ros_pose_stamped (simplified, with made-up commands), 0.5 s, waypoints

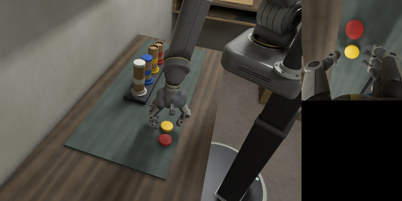R 225 347 58, 0 0 -100, 81 59 0, 68, tips 0 -46 176, 30 45 178, 0 45 178, -30 45 178. Base. Camera -109 875 720, 47 -58 -67, -75 -67 5
pose: {position: {x: 0.2251, y: 0.3472, z: 0.0582}, orientation: {x: -0.453, y: -0.891, z: -0.001, w: 0.001}}
gripper: {position: 0.0679}
thumb: {thumb_x: 0.0000, thumb_y: -0.0463, thumb_z: 0.1758}
index: {index_x: 0.0303, index_y: 0.0450, index_z: 0.1783}
middle: {middle_x: 0.0000, middle_y: 0.0450, middle_z: 0.1783}
ring: {ring_x: -0.0303, ring_y: 0.0451, ring_z: 0.1782}
base: {forward: 0.0000, left: 0.0000, turn_left: 0.000}

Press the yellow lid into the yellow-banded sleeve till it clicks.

pose: {position: {x: 0.2254, y: 0.3458, z: 0.0349}, orientation: {x: -0.453, y: -0.891, z: 0.000, w: 0.001}}
gripper: {position: 0.0325}
thumb: {thumb_x: 0.0000, thumb_y: -0.0330, thumb_z: 0.1759}
index: {index_x: 0.0303, index_y: 0.0329, index_z: 0.1774}
middle: {middle_x: 0.0000, middle_y: 0.0333, middle_z: 0.1775}
ring: {ring_x: -0.0303, ring_y: 0.0330, ring_z: 0.1773}
base: {forward: 0.0001, left: 0.0000, turn_left: 0.000}
